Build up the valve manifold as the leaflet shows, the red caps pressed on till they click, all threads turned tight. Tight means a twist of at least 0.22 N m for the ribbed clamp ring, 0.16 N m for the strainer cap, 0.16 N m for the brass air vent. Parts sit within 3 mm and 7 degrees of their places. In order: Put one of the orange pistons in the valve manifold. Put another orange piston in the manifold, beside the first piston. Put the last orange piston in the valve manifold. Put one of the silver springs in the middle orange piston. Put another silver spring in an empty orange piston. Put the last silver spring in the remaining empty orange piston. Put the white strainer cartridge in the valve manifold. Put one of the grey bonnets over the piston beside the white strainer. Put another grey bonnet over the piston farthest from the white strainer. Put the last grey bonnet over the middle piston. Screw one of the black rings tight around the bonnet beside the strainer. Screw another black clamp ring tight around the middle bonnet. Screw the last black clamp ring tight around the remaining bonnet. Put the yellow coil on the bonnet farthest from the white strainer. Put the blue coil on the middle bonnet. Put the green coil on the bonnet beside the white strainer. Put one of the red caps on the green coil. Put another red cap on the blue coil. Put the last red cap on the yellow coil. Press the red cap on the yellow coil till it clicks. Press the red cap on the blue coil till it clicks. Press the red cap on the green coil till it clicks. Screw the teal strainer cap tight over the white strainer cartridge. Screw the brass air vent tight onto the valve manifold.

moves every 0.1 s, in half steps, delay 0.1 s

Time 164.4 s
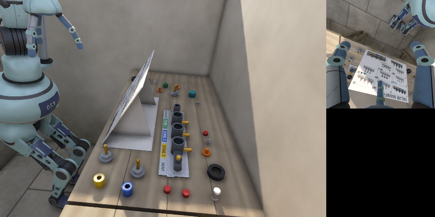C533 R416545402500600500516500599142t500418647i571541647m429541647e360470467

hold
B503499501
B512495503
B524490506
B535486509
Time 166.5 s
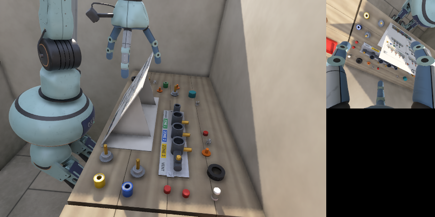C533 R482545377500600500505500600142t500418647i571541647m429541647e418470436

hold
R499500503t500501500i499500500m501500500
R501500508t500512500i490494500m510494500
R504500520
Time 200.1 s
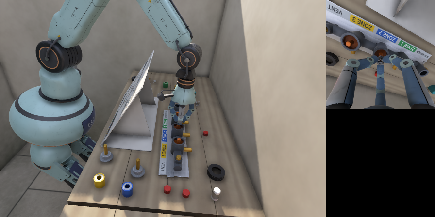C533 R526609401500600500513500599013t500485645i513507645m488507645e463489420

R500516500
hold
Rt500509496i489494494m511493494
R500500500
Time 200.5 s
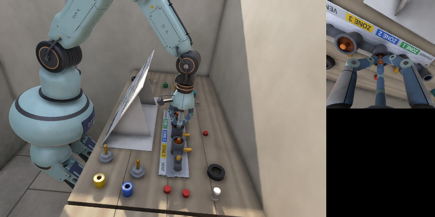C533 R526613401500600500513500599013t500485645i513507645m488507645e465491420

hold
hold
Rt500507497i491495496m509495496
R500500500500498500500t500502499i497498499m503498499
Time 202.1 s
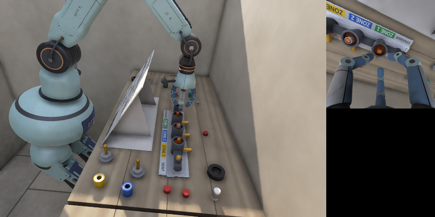C533 R530605427501600499520501598038t500473647i523513646m476513647e462487431

R510500604503508501500
R505502604503508501500
R503502604502506499500
R499504604502506499500
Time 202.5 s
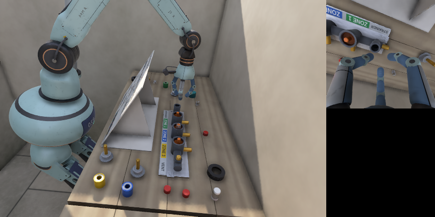C533 R532605450500600499525501597038t500473647i523513646m476513647e463488439

R497506605500508500500
R492506604500508500500
R488508604502508499500
R484510604502508499500
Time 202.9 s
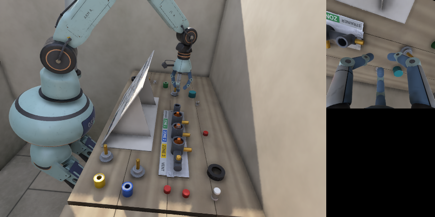C533 R531606472500600499531501595038t500473647i523513646m476513647e465491448

R478512601502506499500
R474514601502506499500
R466518598503508501500
R461522596501508502500
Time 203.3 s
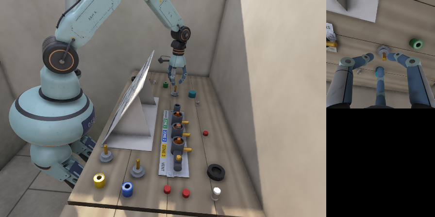C533 R526608495501600499536500593038t500473647i523513646m476513647e466494458

R456526593500506500500
R450528591502506499500
R443528588502508499500
R436526582502508499500
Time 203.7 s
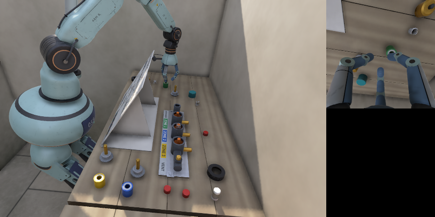C533 R517614515501600499541500591038t500473647i523513646m476513647e465498469

R440524570502506499500
R445524557501506502500
R459522538501504502500
R475518523
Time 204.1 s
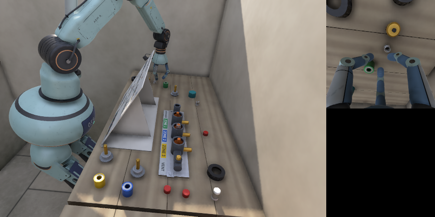C533 R504619531501600499546500589038t500473647i523513646m476513647e461501479

R489510509
R497502503
hold
hold
hold
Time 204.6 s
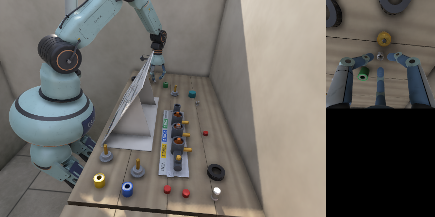C533 R500622534500600500546500589038t500473647i523513646m476513647e461502481

R499510498
R497520499
R500524500
R500520500
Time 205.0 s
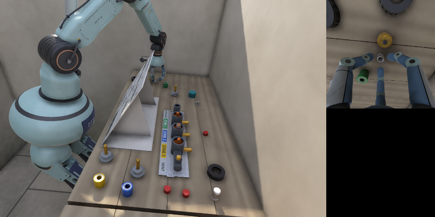C533 R500624534500600500546500589038t500473647i523513646m476513647e461503481

R500512500
hold
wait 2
Rt500513500i490495501m511494500
hold
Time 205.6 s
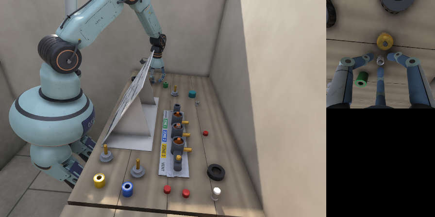C533 R500626534500600500546500589038t500473647i523513646m476513647e462505482

Ri490495500m511494499
Rm506497499
Rt500503499i496497498m504498498
Rt500507496i491495495m508495495
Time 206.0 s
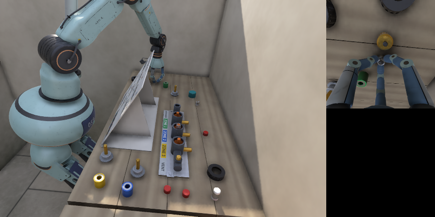C533 R500626534500600500546500589016t500485647i515509647m486508647e462505482

Rt500511494i487492492m513492492
Rt500511494i486492492
R502492495t500510495
R510478487i487493493
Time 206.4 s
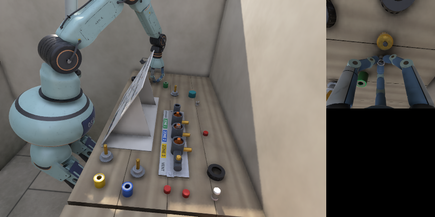C533 R500626534500600500546500589013t500487646i513508646m488507646e462505482

R521464472
R533456454
R546452438
R557454427
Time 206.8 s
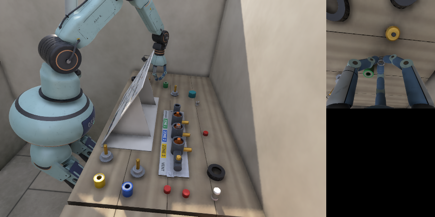C533 R505619528501600500546500589013t500487646i513508646m488507646e462501477

R562460423
R562466419
R557470417
R551474413
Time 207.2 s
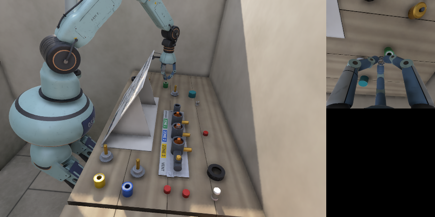C533 R517610512500600500546499589013t500487646i513508646m488507646e464496466

R544480411
R536486408
R530488404
R521492403
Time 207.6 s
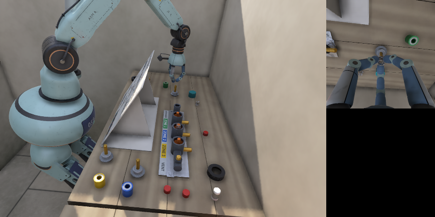C533 R527606492500600500546499589013t500487646i513508646m488507646e465493456

R514496402
R507500400
R505500399
R500502399
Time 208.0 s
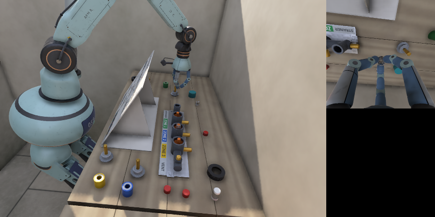C533 R531605471500600500546499589013t500487646i513508646m488507646e464490447

R496502400
R495502401
R490504400
R489504399
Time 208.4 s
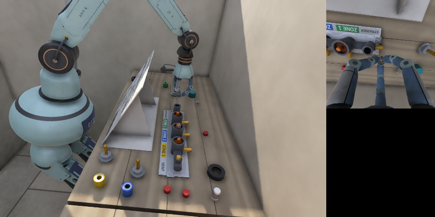C533 R530605449500600500546499589013t500487646i513508646m488507646e463488438

R488502406
R488504416
R492504437
R494502459
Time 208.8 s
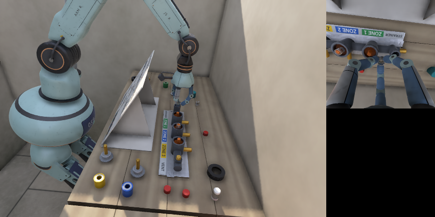C533 R527606428500600500546500589013t500487646i513508646m488507646e461486431

R495502478
hold
R499500498
hold
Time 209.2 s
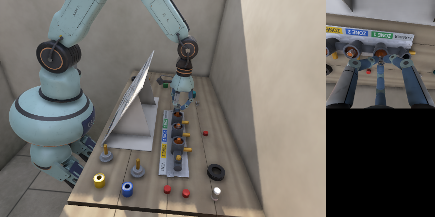C533 R526606422500600500546500589013t500487646i513508646m488507646e461486429

hold
R500500500500502500500
hold
hold
R503506501
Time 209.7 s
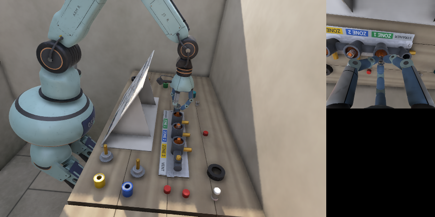C533 R526606422500600500547500588013t500487646i513508646m488507646e461486429

R503512501
R502524499
R500534500
R500528500
